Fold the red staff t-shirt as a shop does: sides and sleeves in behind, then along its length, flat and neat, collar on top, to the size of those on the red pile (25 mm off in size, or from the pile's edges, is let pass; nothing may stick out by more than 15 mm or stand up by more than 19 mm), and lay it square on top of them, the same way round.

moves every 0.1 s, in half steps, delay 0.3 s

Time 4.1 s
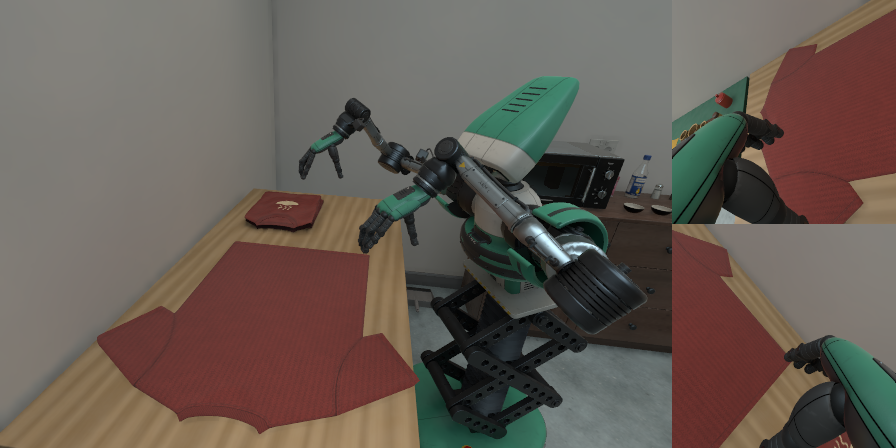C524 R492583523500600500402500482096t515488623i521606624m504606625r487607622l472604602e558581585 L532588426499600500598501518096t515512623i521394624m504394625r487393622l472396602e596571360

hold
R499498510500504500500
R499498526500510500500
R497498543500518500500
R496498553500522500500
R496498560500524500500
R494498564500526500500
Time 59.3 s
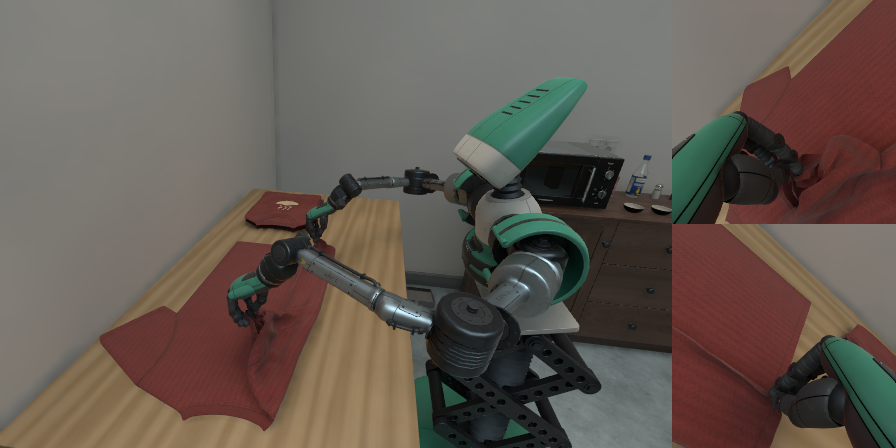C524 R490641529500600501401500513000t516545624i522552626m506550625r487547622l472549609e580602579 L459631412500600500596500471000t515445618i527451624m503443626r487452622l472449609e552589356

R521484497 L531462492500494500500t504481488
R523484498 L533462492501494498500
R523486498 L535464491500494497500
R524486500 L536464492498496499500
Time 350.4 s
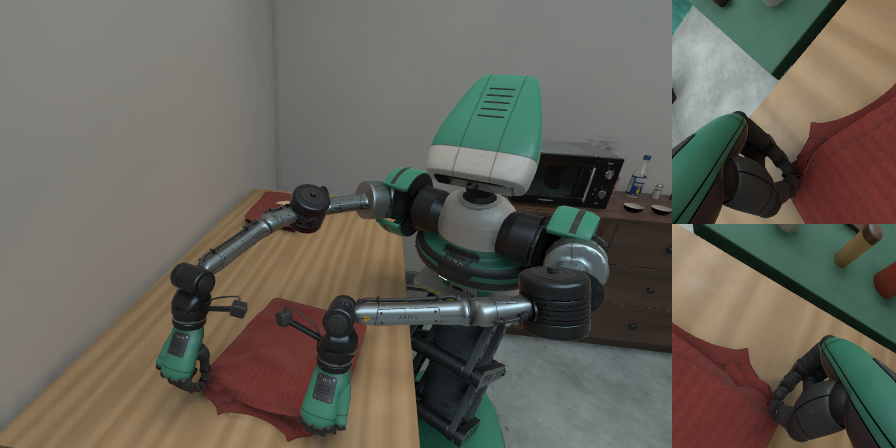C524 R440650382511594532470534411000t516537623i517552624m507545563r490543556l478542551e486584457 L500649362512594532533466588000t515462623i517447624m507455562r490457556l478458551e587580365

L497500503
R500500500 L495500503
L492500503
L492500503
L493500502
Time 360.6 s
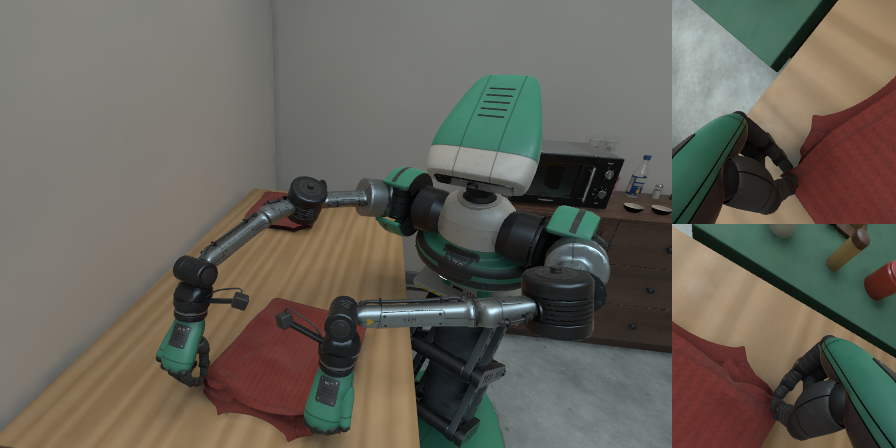C524 R439647383509596528470529409000t516540623i517554624m506545563r490543556l478541551e484579464 L502646363514591538532460586000t516460623i516444624m507455563r490457556l478459551e589578365

R512464532489500504500 L511464530483502507500
R512466532489498504500 L512466532485502505500
R514468533487496502500i501494498 L511466533483502504500
R514468533487496502500 L511468533483502507500e505462510
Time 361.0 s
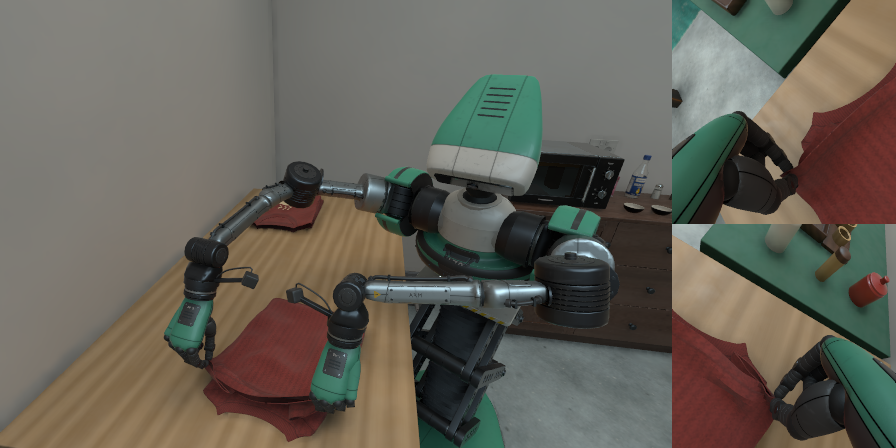C524 R441640388506598520470521407000t516540623i517554624m506545563r490543556l478541551e480574476 L504640367511595528535470589000t516460623i516444624m507455563r490457556l478459551e592572364

R514470536487498502500 L511470536483504507500
R514472536489498504500e503492564 L514472536485504505500
R514476536489496504500e504496559 L514474536485504505500
R514476533489496504500 L514476536486502507500
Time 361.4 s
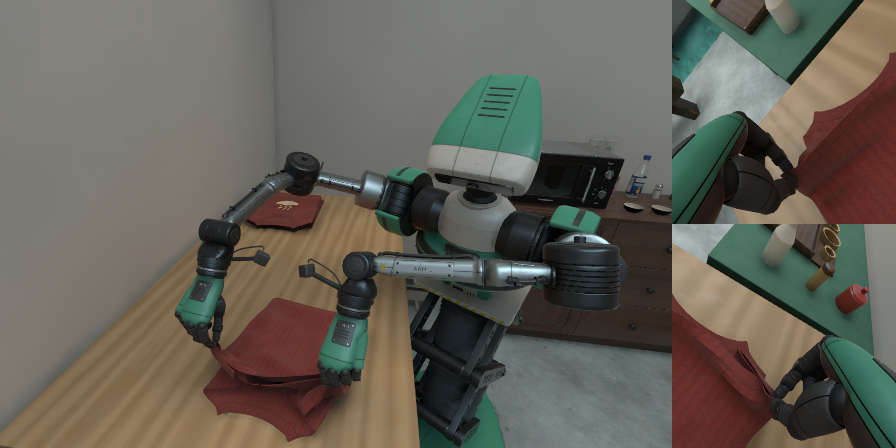C524 R443633394503599512471512405000t516540623i517554624m506545563r490543556l478541551e478571490 L505633374506598516537482591000t516460623i516444624m507455563r490457556l478459551e593565365

R514482533490496502500 L514480533488502505500
R511478530490498502500 L511480530489502504500
R509484529492498501500 L510484528489502504500t500493498
R509486524494498500500 L509488524492502503500
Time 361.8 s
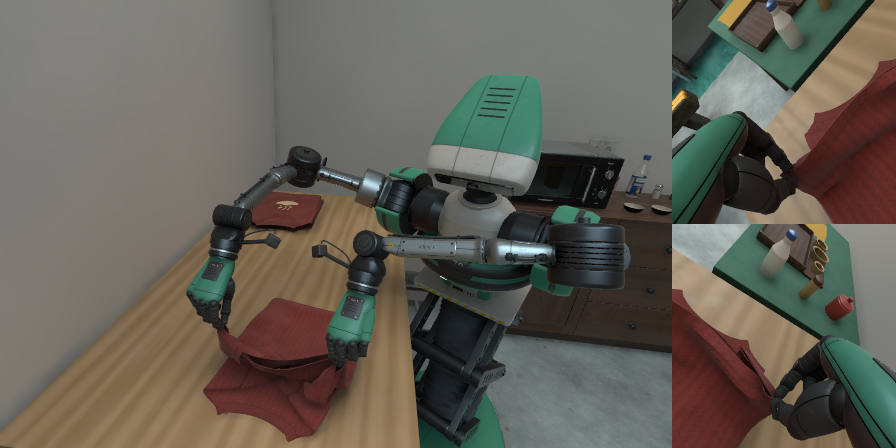C524 R446628401500600503473503404000t516540623i517554624m506545563r490543556l478541551e479570503 L508628381502600506540494592000t516460623i516444624m507455563r490457556l478459551e594560367

R507494514497498500500 L507492514496502502500
Li501507498
hold
L500500500500500500500
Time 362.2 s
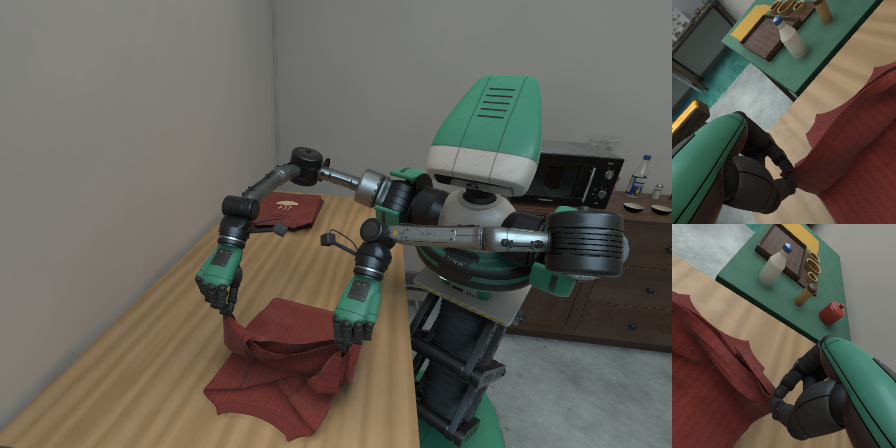C524 R448624407499600497474497403000t516540623i517554624m506545563r490543556l478541551e480573512 L510624386499600498541502591000t516459623i516444624m507455563r490457556l478459551e594556369

R500498500 Lt500492497
Li501508497
hold
hold
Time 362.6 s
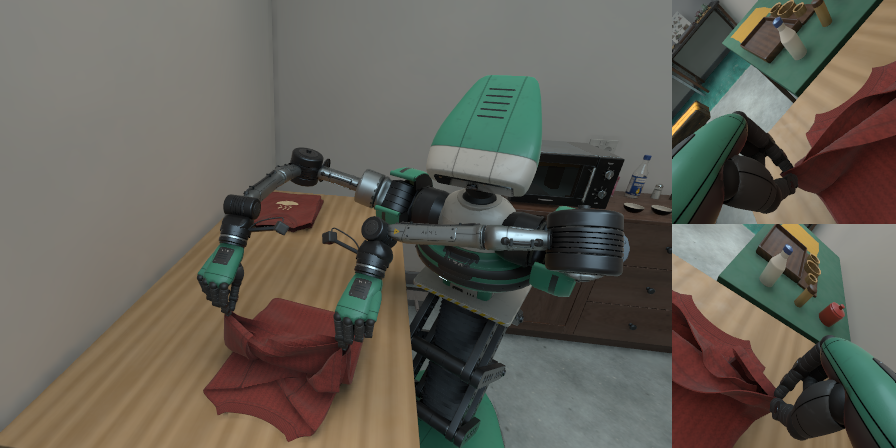C524 R448624407499600497475496403000t516540623i517554624m506545563r490543556l478541551e480573513 L510624387499600498541503591000t515460623i516444624m507455563r490457556l478459551e594556369

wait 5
R506500511497502500500 L505502507497502500500
R511502523494502500500 L508506515496502502500
R516502533493504502500 L511510521496504502500e500490506
R518504537492504503500 L514512523496504502500
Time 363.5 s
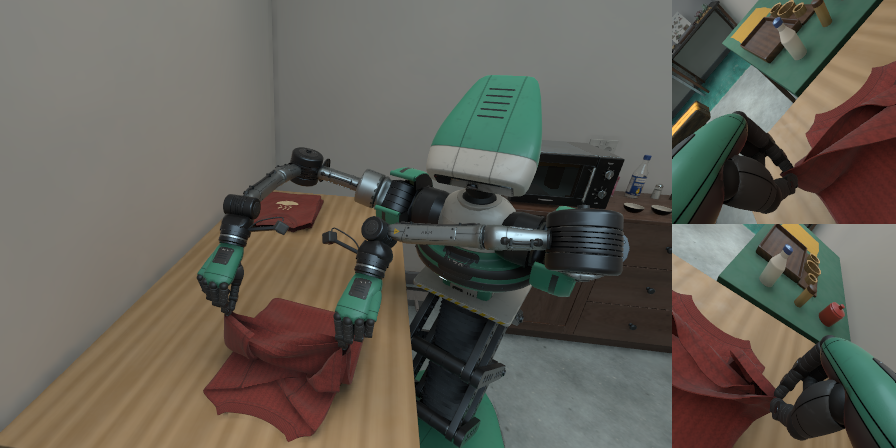C524 R448624407499600497475496403000t516540623i517554624m506545563r490543556l478541551e480573513 L510624387499600498542503591000t515460623i516444624m507455563r490457556l478459551e594556370

R521508540490504502500 L514514523495504503500
R523512541490504502500 L516518524495506503500
R524514542489506504500 L516518527495506503500
R524514542489506504500 L518520529495506503500
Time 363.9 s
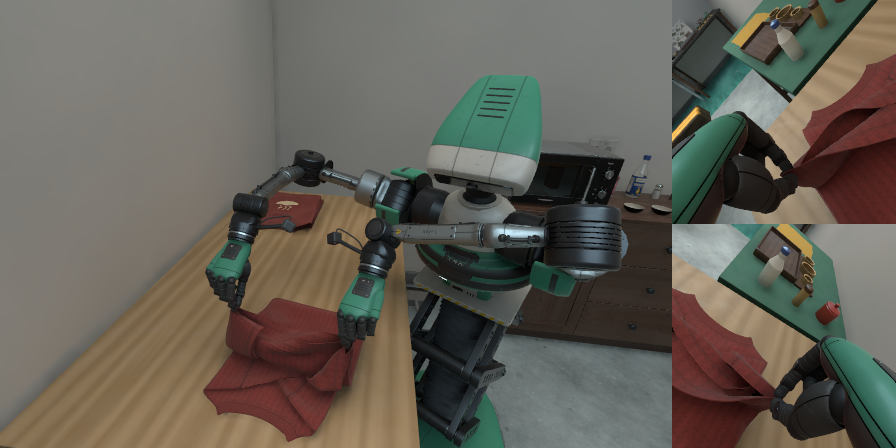C524 R451624413497600492472492404000t516540623i517554624m506545563r490543556l478541551e482577521 L512626390498600495544506590000t515460623i516444624m507455563r490457556l478459551e593555371

R526518544487506502500 L516522527493506502500
R524520542489506504500 L517524526493506502500
R524522539489506504500 L516524524495506503500
R522522538490506502500 L516526524495506503500
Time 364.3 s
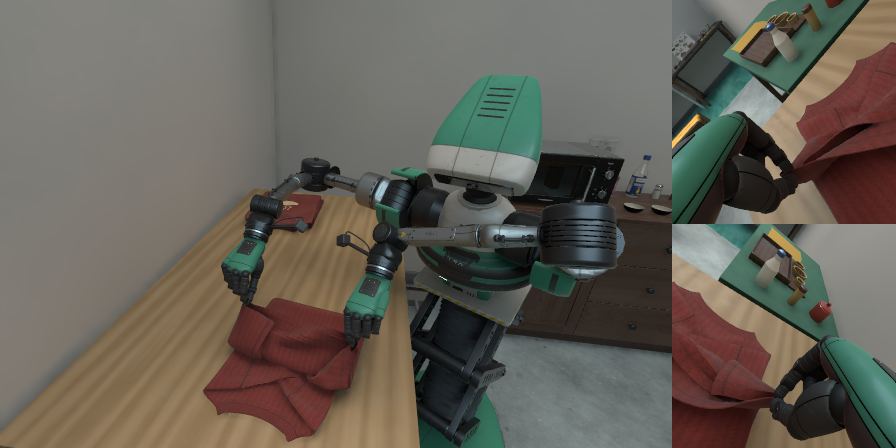C524 R455627421494599484469483406000t516540623i517554624m506545563r490543556l478541551e487586533 L515630396495599491547510588000t515460623i516444624m507455563r490457556l478459551e592555372

R524526537493508502500 L516528522495506503500
R521528534493508502500 L514528520495506503500e485504511
R521530531493508502500 L513528519496506502500e485500514
R519534527495506503500 L513526519496504502500
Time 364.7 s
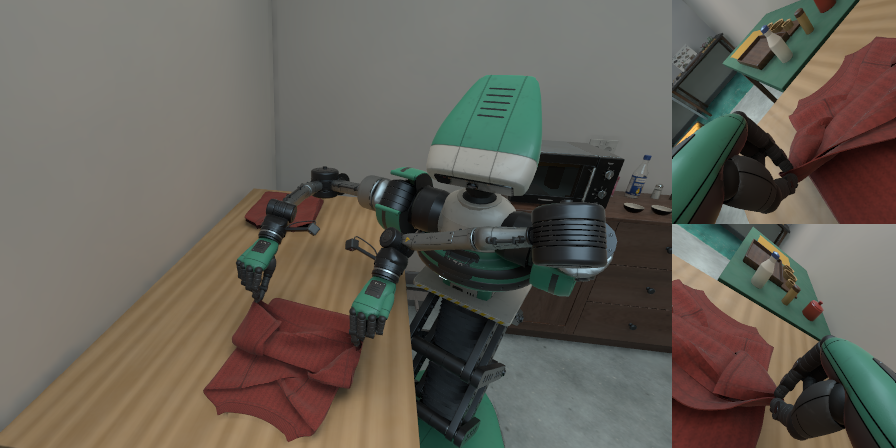C524 R460631429491597477465475410000t516540623i517554624m506545563r490543556l478541551e496596544 L518635401492599487551515585000t515459623i516444624m507455563r490457556l478459551e589556373

R517534523495506503500 L512526516497504503500
R516534522495506503500e534504525 L509524514497504503500
R513528519496506502500 L508522509499504502500
R510524516496504502500 L508518509497504500500
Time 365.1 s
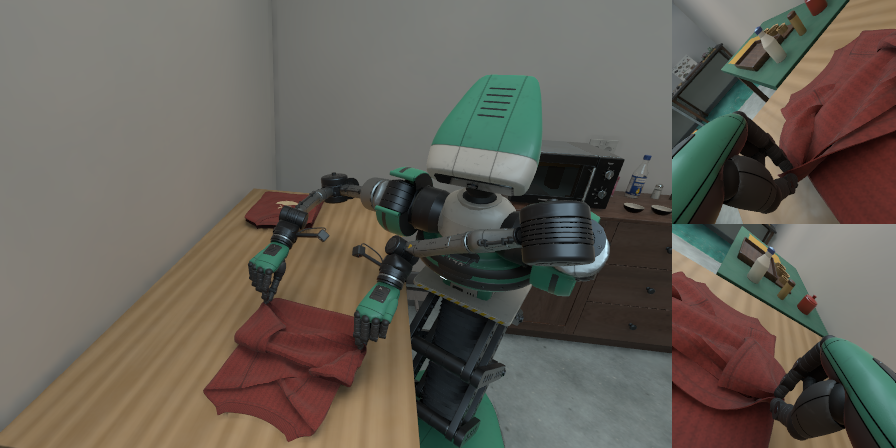C524 R464637436488595472461470413000t516540623i517554624m506545563r490543556l478541551e504602551 L521641405490598484554519582000t515459623i516444624m507455563r490457556l478459551e586556376

R506514508 L505510507499502502500
R502506504
L500500500
hold
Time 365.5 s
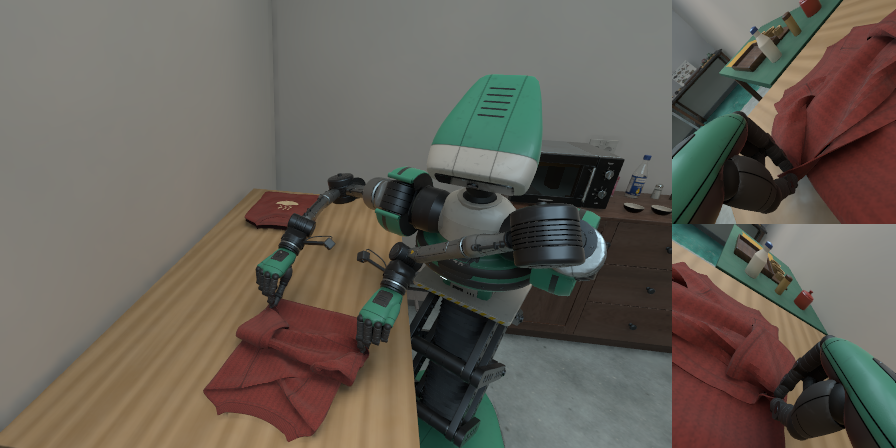C524 R466643440485594470458466416000t516540623i517554624m506545563r490543556l478541551e511604555 L522645407488598483556521580000t515459623i516444624m507455563r490457556l478459551e584558377

hold
hold
L500500500
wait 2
L502500501
L503500503
L503500503t501496499i501505499m500500502r500501502l500500501
L503500503t500503500i500499500m500501504r500502506l500501503
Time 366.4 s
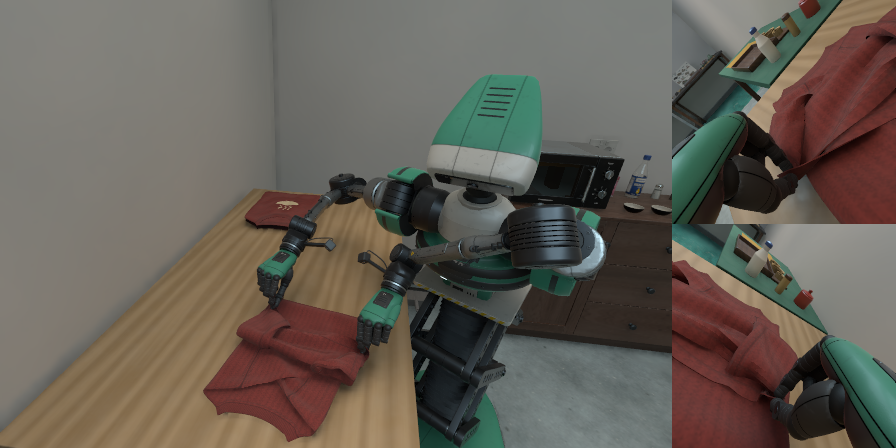C524 R466644440485594469458466416000t516540623i517554624m506545563r490543556l478541551e511604555 L522646408488598483556521580000t515459623i516444624m507455563r490457556l478459551e583559377

L503500503t499509501i499494501m500501509l500501505
L502500504t499507501i499495501m500501506l500501504e498510496
L502500504t500510501i499491501r500500502e498514493
L505498504t500504500i499497500m500500502r500500502l500500502
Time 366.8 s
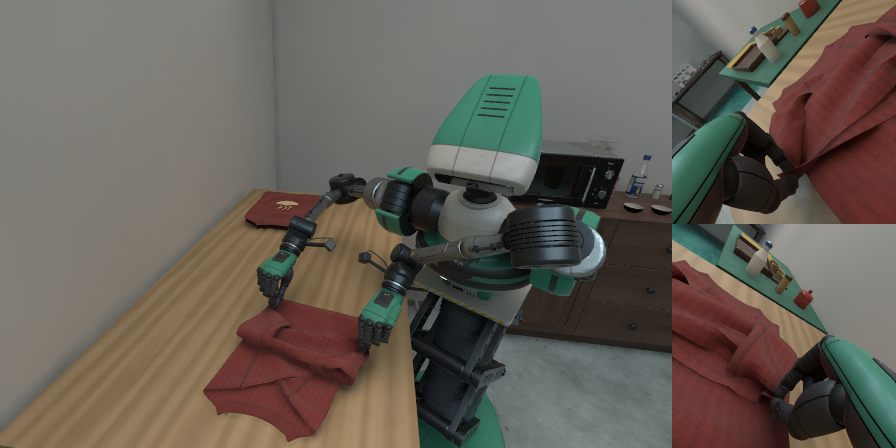C524 R466644440485594469458466416000t516540623i517554624m506545563r490543556l478541551e511604555 L523646408488598483556521580000t516461623i516444624m507456565r490459559l478459553e583559377

L509490502500504500500t500506500i499495500r500500502
L514486502501508498500t500502500i500499500m500500502r500500502
L516480500503512497500t500504500i500495500m499500502r500500502l501500501
L516480500503512497500t500502500i500498500m499500502r500500502l501500501
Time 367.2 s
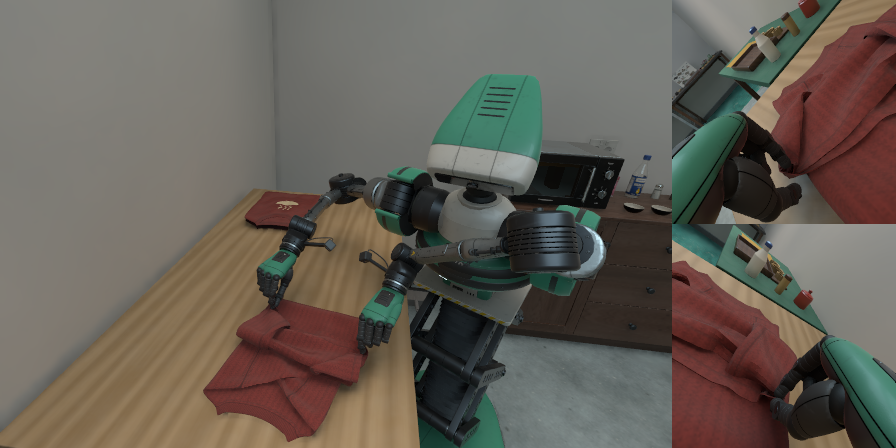C524 R466644440485594469458466416000t516540623i517554624m506545563r490543556l478541551e511604555 L523646409488598483556521580009t515470624i515436625m507457571r490459563l478460557e583560376

L516482500503512497500t500504500i500495500
L516482500503512497500m500500501l500501501
L511482496503512497500
L508484488501514498500t500502500
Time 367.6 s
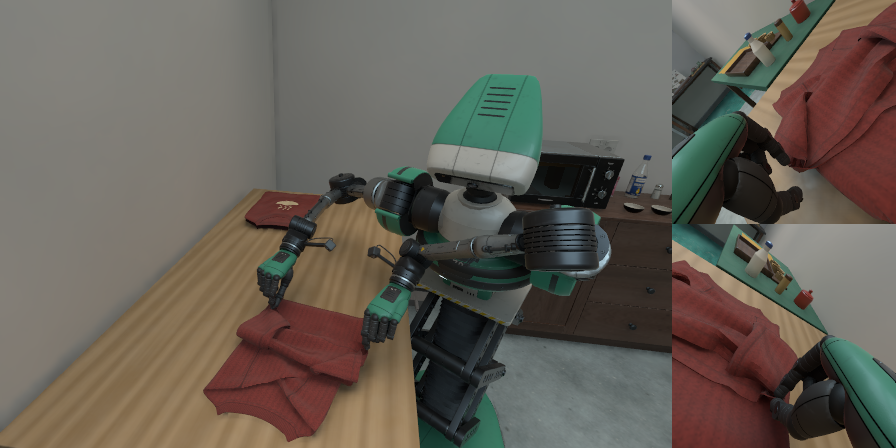C524 R466644440485594469458466416000t516540623i517554624m506545563r490543556l478541551e511604555 L527642409488598485562519576014t515474624i515433625m506457574r490459565l478460558e587558374

L505486483503516500500l501500501
L506484478501520498500
L504482474501522498500
L504482471503524497500e561490473
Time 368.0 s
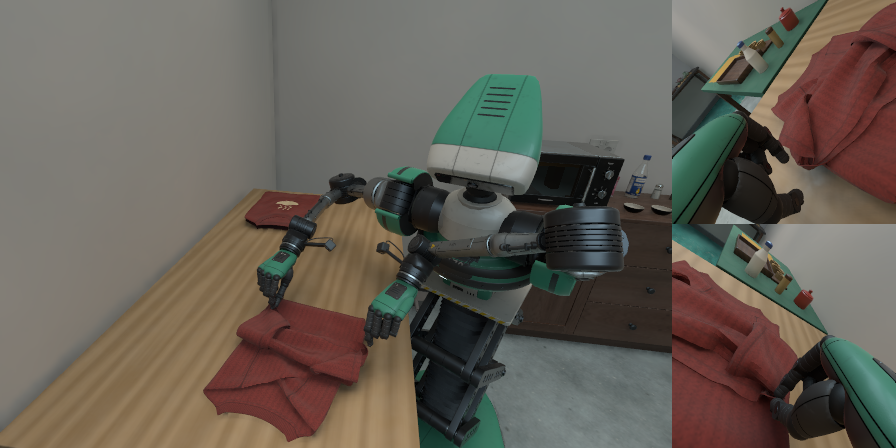C524 R466644440485594469458466416000t516540623i517554624m506545563r490543556l478541551e511604555 L529639408488598487569517570018t515476624i515430625m506457574r490459566l478461559e593556370

L502484467503524497500e565494472
L500486463503526497500e566500473
L497488460503526497500e565504474
L494490458503526497500e562504477
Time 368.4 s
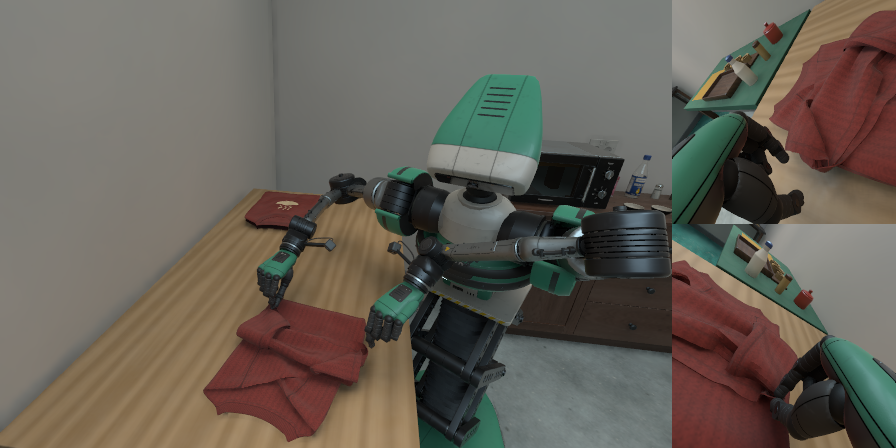C524 R466644440485594469458466416000t516540623i517554624m506545563r490543556l478541551e511604555 L529636403488599491580515558019t515477624i515430625m506457574r490459566l479461560e604554364

L493492457503526497500e555508482
L491494455503524497500e547508485
L490494457503522497500
L489494458503520497500
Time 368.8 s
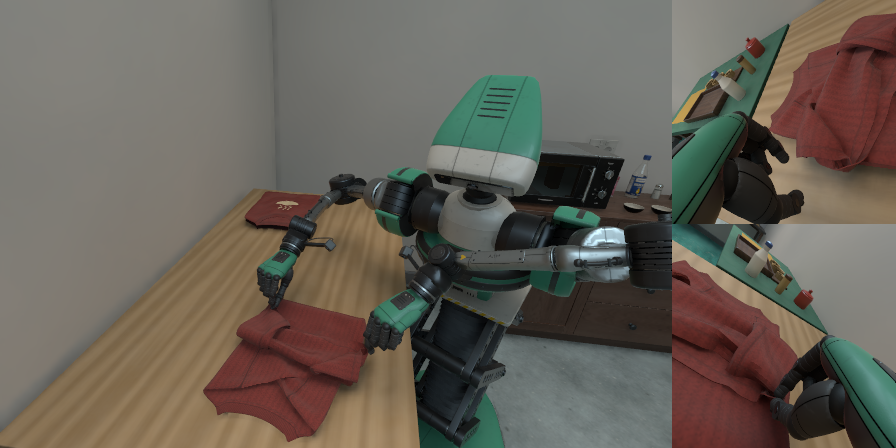C524 R466644440485594469458466416000t516540623i517554624m506545563r490543556l478541551e511604555 L529633394489599494590513542019t515477624i515430625m506457574r490459566l479461560e617554359

L490498462503518497500
L491498468503514497500
L495498482501508498500
L498498493
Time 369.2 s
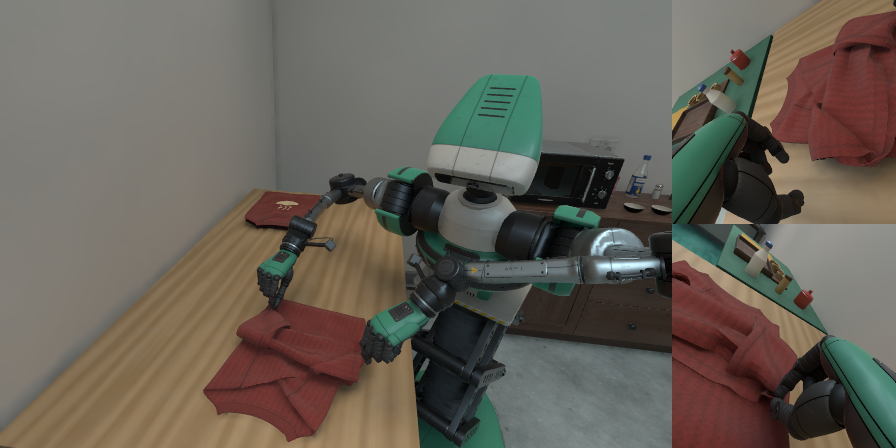C524 R467644440485594469458466416000t516540623i517554624m506545563r490543556l478541551e511604555 L527633386490599497595510528019t515477624i515430625m506457574r490459566l479461560e625556357

hold
L500500500
L497500500t500501500i499499500
L486500498500502497500
L473500495500504497500i500498500
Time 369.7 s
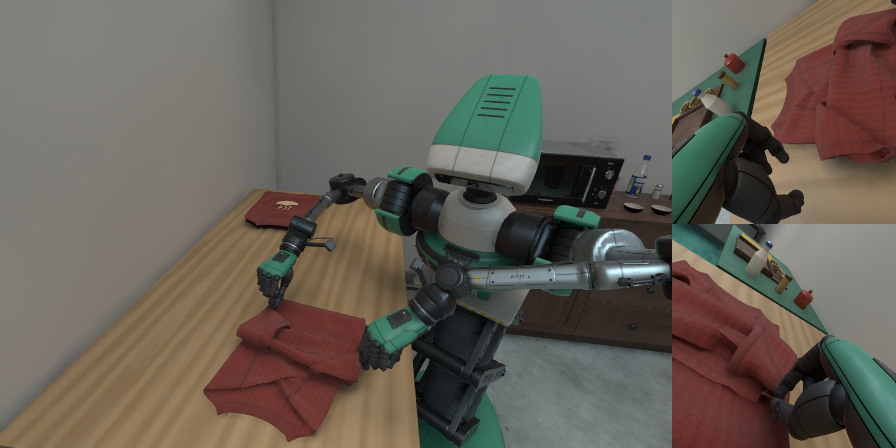C524 R466644440485594469458466416000t516540623i517554624m506545563r490543556l478541551e511604555 L526632382491600498597509523019t515477624i515430625m506457574r490459566l479461560e628557356

L460500491500506497500t500501500e468494506
L454502489501508498500t500502500i500498500e461498508
L448502489501508498500e455502509
L444502491503508497500e450508509
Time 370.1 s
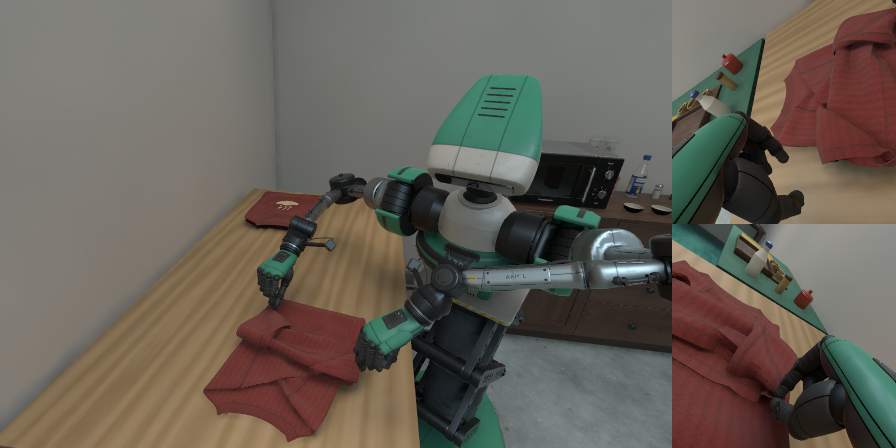C524 R467644440485594469458466416000t516540623i517554624m506545563r490543556l478541551e511604555 L523633381492600498597508522020t515478624i515429625m506457574r490459566l479461560e625557357

L441502491500508497500i500499500
L440506493500510497500t501501500i500499500
L439506494500510497500i500499500
L437506496501508496500t501502500i500499500
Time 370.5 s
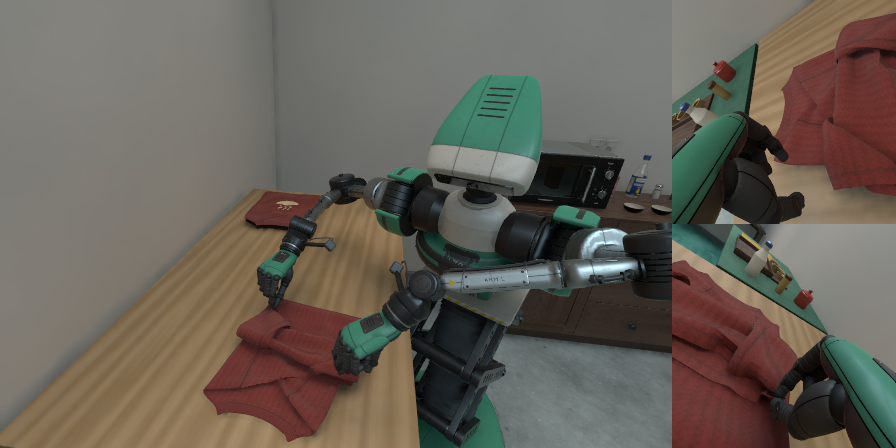C524 R466644440485594469458466416000t516540623i517554624m506545563r490543556l478541551e511604555 L513633379494600499598506517023t514479624i515427625m506457574r490459566l479461560e616557358

L438510499501508496500t500501500
L439516500500508497500t500501500
L442522500500508497500e446532519
L445522499500508497500e449532522
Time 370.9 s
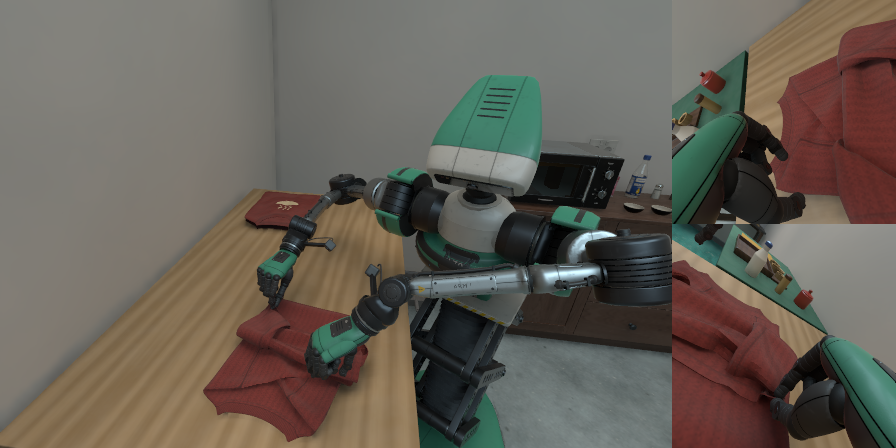C524 R466644440485594469458466416000t516540623i517554624m506545563r490543556l478541551e511604555 L500635378498600500599502510024t515480624i515426625m506457574r490459566l479461560e604562360

L451522502500508497500
L455522503501506498500t500501500i500499500
L462524504501504498500
L469518502500504500500
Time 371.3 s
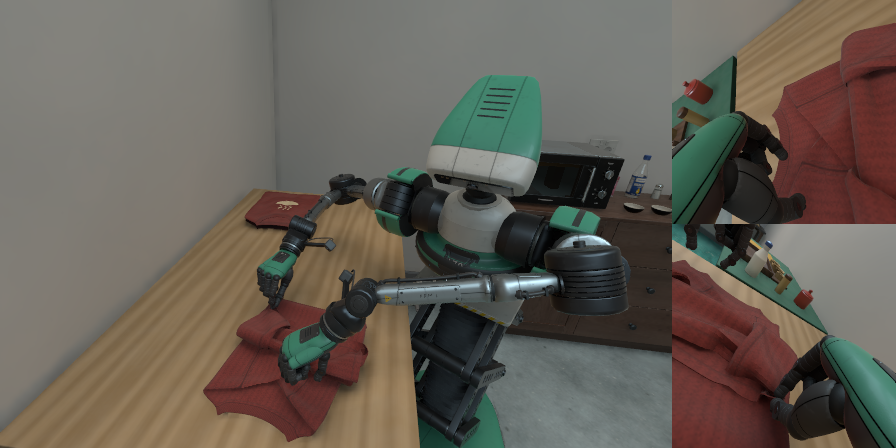C524 R466644440485594469458466416000t516540623i517554624m506545563r490543556l478541551e511604555 L488639377501600500600499505025t515481624i515425625m506457574r490459566l479461560e593569364

L482510503
L494504500
hold
L501498498500500500500
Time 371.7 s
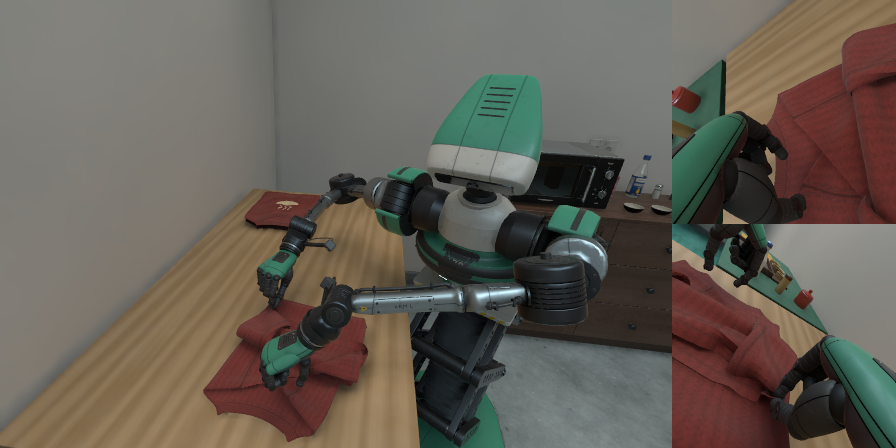C524 R466644440485594469458466416000t516540623i517554624m506545563r490543556l478541551e511604555 L480643378503600500600497501026t515482624i515425625m506457574r490459566l479461560e585576368

L500498500
hold
hold
L502504501
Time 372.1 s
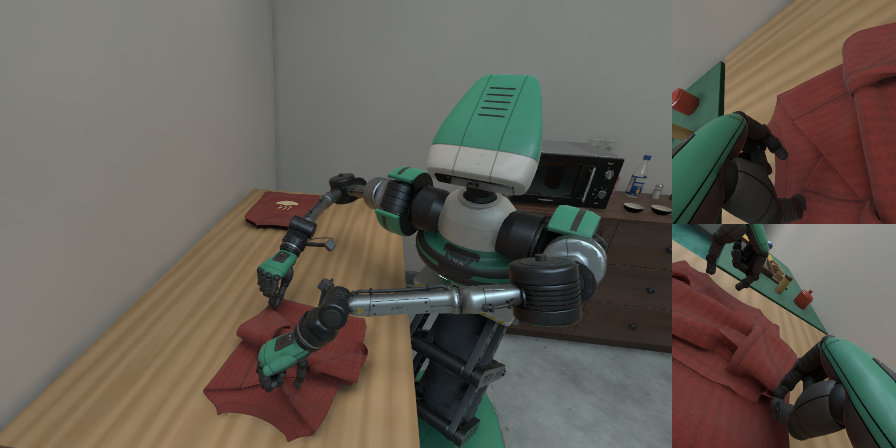C524 R467644440485594469458466416000t516540623i517554624m506545563r490543556l478541551e511604555 L479644378503600500600497500026t515482624i515425625m506457574r490459566l479461560e584577368

L500510500
L500512500
L500512500
L500512500
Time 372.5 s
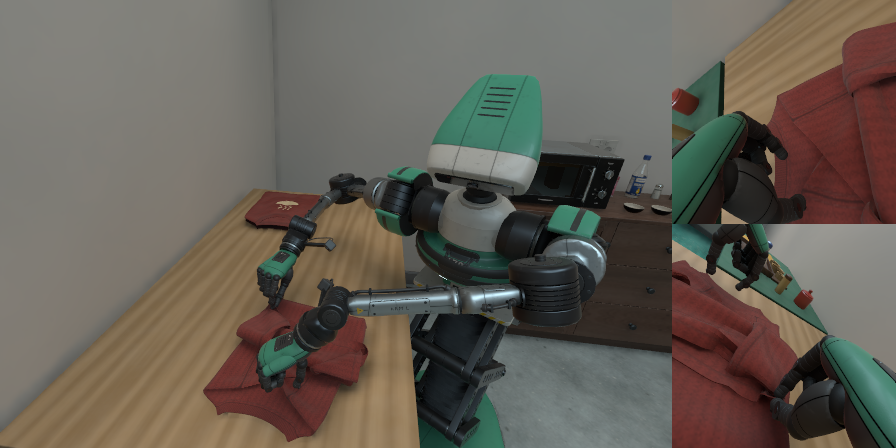C524 R466644440485594469458466416000t516540623i517554624m506545563r490543556l478541551e511604555 L479645378503600500600497500026t515482624i515425625m506457574r490459566l479461560e584577368

L500512500
L500512500
L500512500
L500510500
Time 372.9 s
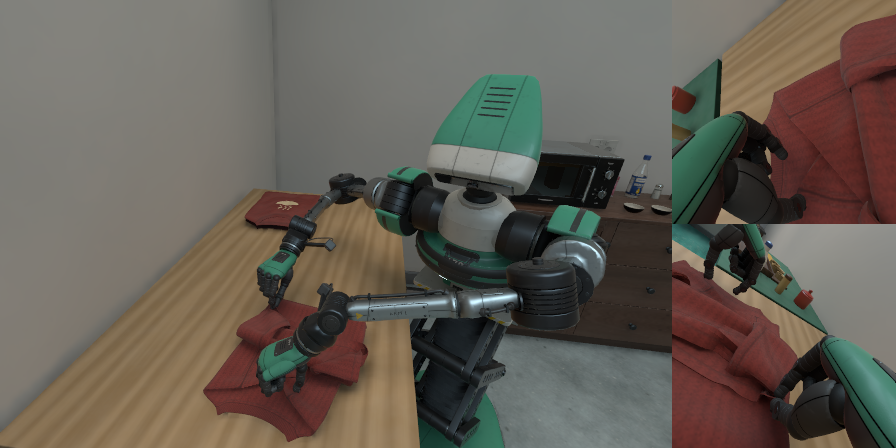C524 R466644440485594469458466416000t516540623i517554624m506545563r490543556l478541551e511604555 L479647378503600500600497500026t515482624i515425625m506457574r490459566l479461560e584578368

L500510500
L500508500
L500508500
L500508500
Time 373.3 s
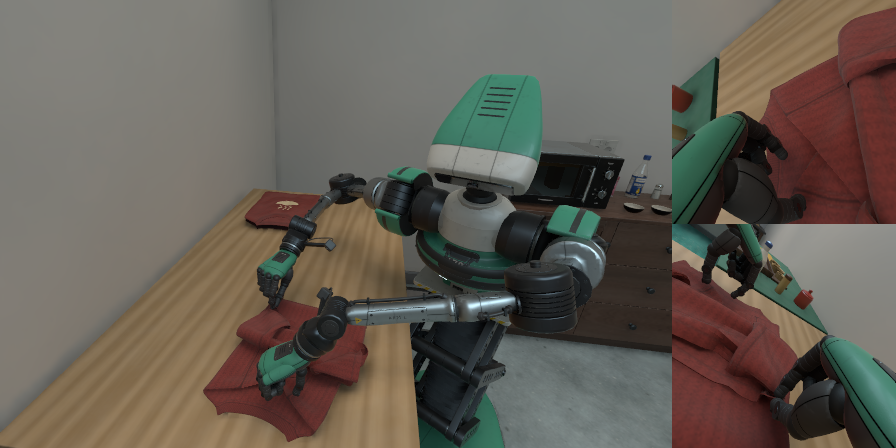C524 R466644440485594469458466416000t516540623i517554624m506545563r490543556l478541551e511604555 L479650378503600500600497500026t515482624i515424625m506457574r490459566l479461560e584580369

L502508501
L500506500e497494503
L500506500e497494503
L500508500e499500502
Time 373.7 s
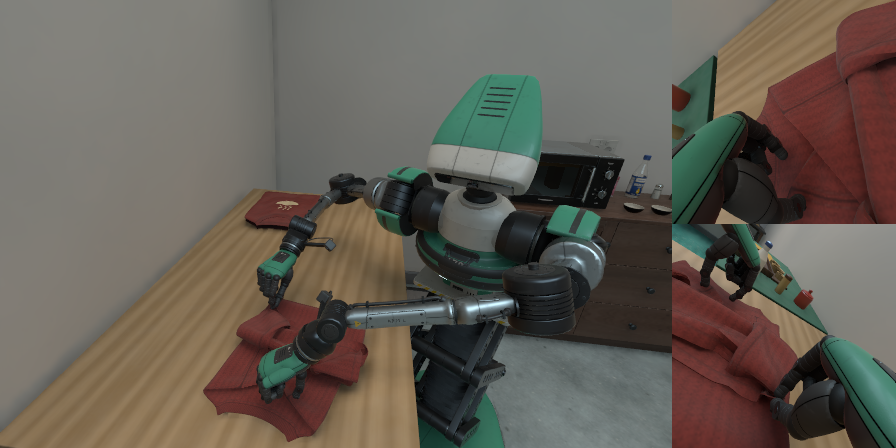C524 R466644440485594469458466416000t516540623i517554624m506545563r490543556l478541551e511604555 L479652378503600500600497500026t515482624i515425625m506457574r490459566l479461560e583581369

L500506500e500504500
L501508498
hold
L500500500
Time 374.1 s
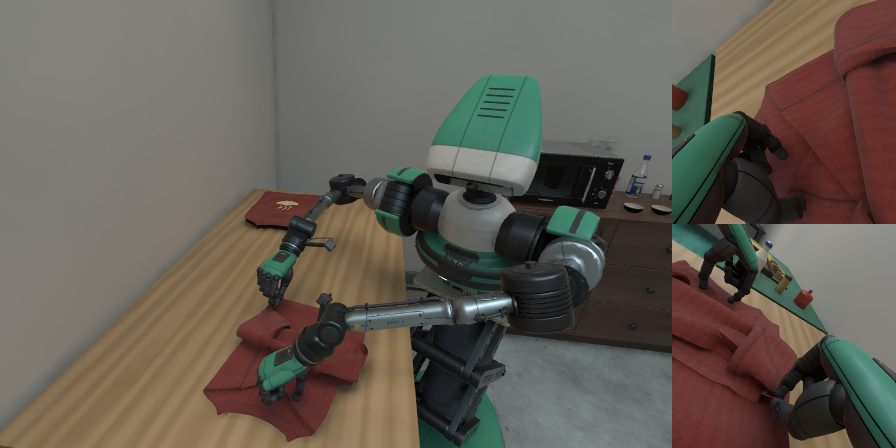C524 R466644440485594469458466416000t516540623i517554624m506545563r490543556l478541551e511604555 L479653378503600500600497500026t515482624i515424625m506457574r490459566l479461560e583580369

hold
L500500500
hold
Lt499499501
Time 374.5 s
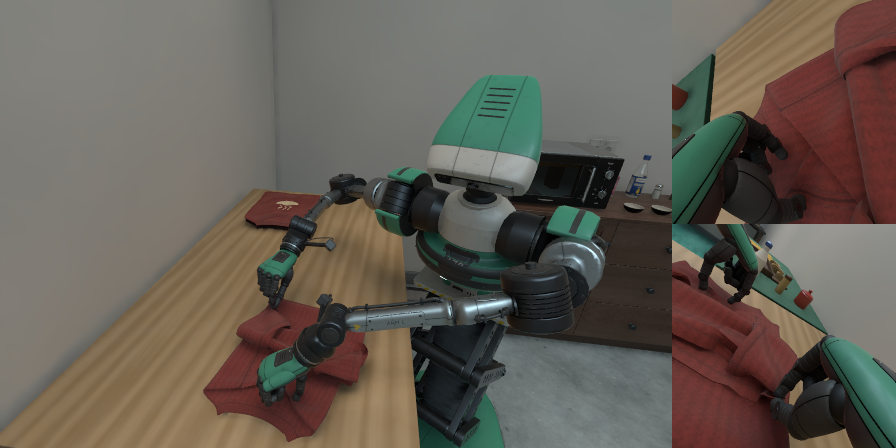C524 R466644440485594469458466416000t516540623i517554624m506545563r490543556l478541551e511604555 L479653378503600500600497500026t515482624i515424625m506457574r490459566l479461560e583581369

hold
Lt499502501i500498500
L504502498500504500500
L505502497499508502500i500499500
L505502497499512502500t500506499i500497500
L505502497500512500500t500504499i500499500
L505502497500510500500t500509499i500495500
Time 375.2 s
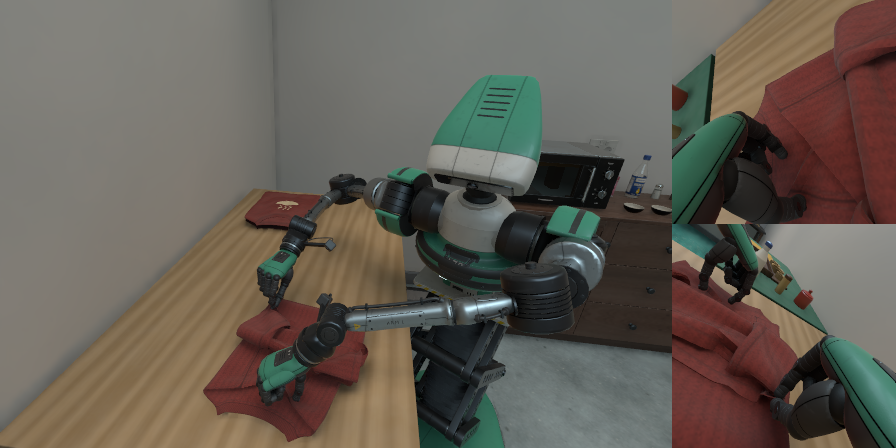C524 R466644440485594469458466416000t516540623i517554624m506545563r490543556l478541551e511604555 L479653378503600500600497499027t515482625i515423625m506457574r490459566l479461560e583581369

L505500497500510500500t499506500i500498500
L505502497500510500500t499510500i500494500
L507502495502508501500t499506500i500497500
L505502497502508501500t499509500i500492500
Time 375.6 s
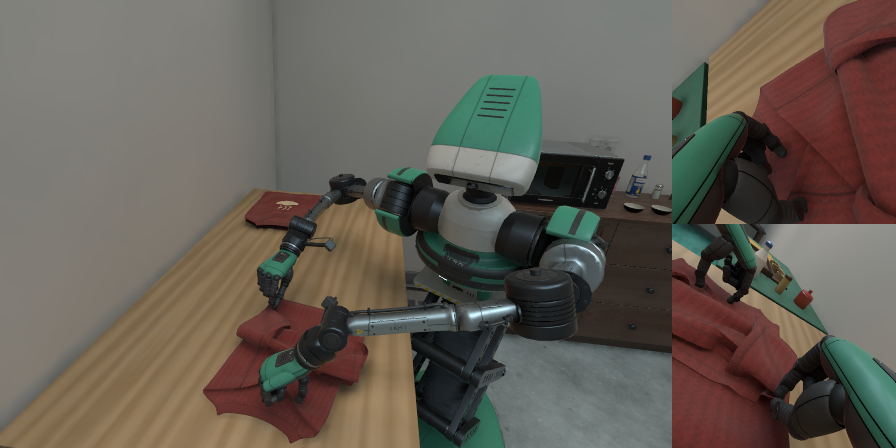C524 R466644440485594469458466416000t516540623i517554624m506545563r490543556l478541551e511604555 L480653377503600499600497492031t515485624i515421625m506457574r490459566l479461560e584583368

L505502497500508500500t500505500i500494500
L504500495500508500500t500508499i500491499
L505502497500508500500t500507499i500493499
L505502497500506500500t500508499i500492499
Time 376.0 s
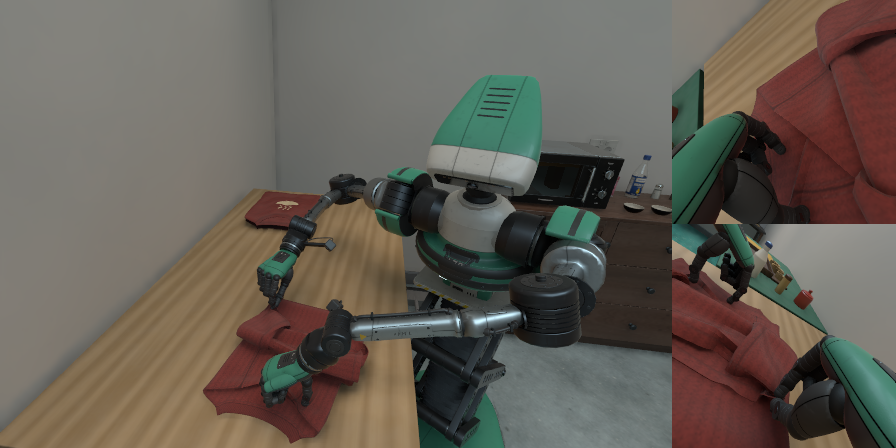C524 R466644440485594469458466416000t516540623i517554624m506545563r490543556l478541551e511604555 L481653377502600499599498486041t515493624i515416625m506457574r490459566l479461560e586584366

L505502497500506500500t499506499i500498500
L505500497500506500500t499506500i500497501
L505500497500506500500
L505502497502506501500t500504500i500497500
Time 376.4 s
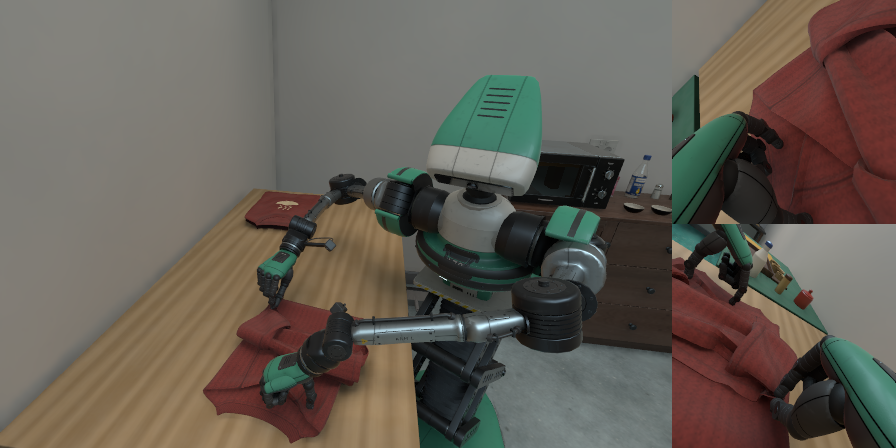C524 R466644440485594469458466416000t516540623i517554624m506545563r490543556l478541551e511604555 L482654376502600499598498481053t515500624i515408625m506457574r490459566l479461560e586586365

L505502497502506501500t500504500i500496500
L505502497500504500500i500496500
L505502497500504500500t500502500i500497500
hold
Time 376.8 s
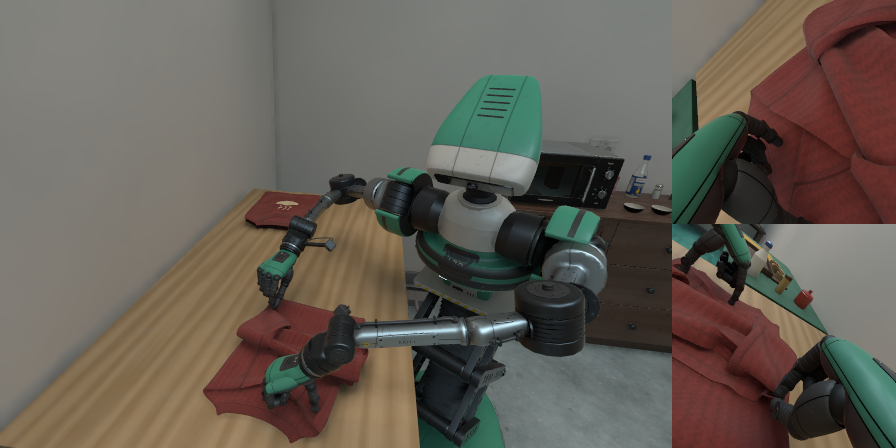C524 R466644440485594469458466416000t516540623i517554624m506545563r490543556l478541551e511604555 L483654375502600499597498477060t515506624i515404625m506457574r490459566l479461560e587587364

Lt500496501i500502501
Lt500490502i500508502m500500498r500500499l500500498
Lt500486502i500513502m500500497r500500497
Lt500487502m500500497l500500497
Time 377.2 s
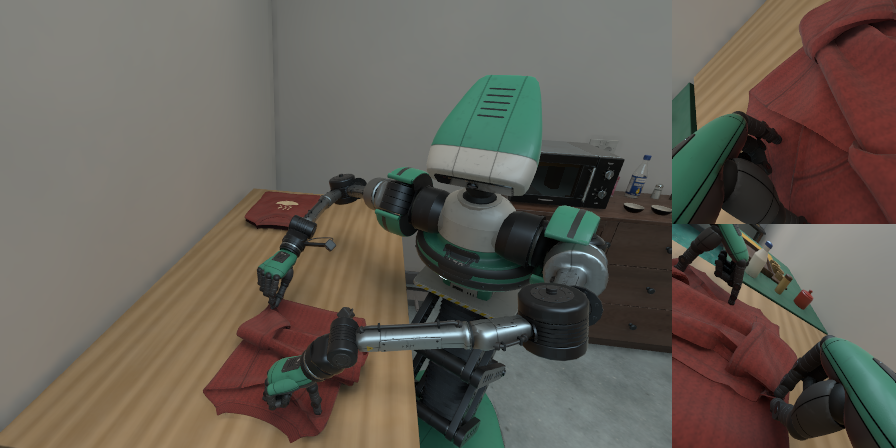C524 R466644440485594469458466416000t516540623i517554624m506545563r490543556l478541551e511604555 L484654375501600499597499474064t515508624i515400625m506457574r490459566l479461560e588588364

Lt500490501i501509501m500500497r500500497
Lm500500497r500500497l501499498
Lt500496500i500503500m500500497l501499498
Lt500498500i500500499m500500497r500500497l501499498
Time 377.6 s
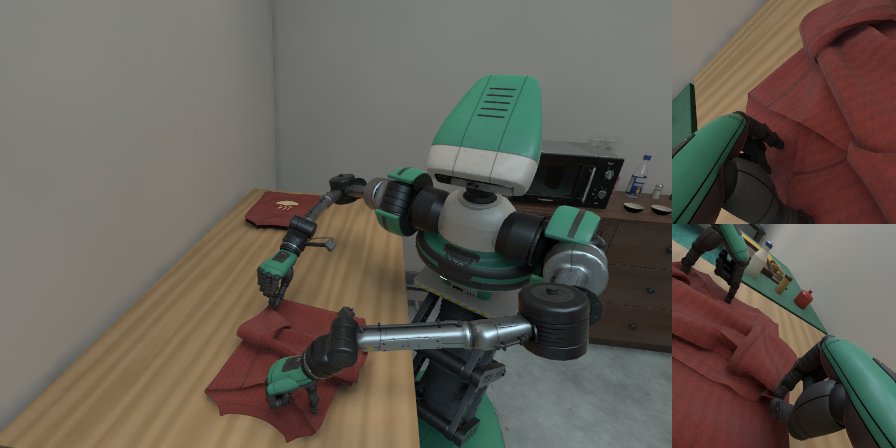C524 R467644440485594469458466416000t516540623i517554624m506545563r490543556l478541551e511604555 L484653375501600499597499474051t515499626i515410627m506457572r490459563l479460558e588587364

L500498500t500499500m500500497l500500498
L500492500i500499500m500500497r500499497l500500498
L500484500t500500499i500498500
L503474500500500503500t500502500i500497500m500500501r500500501l500500501
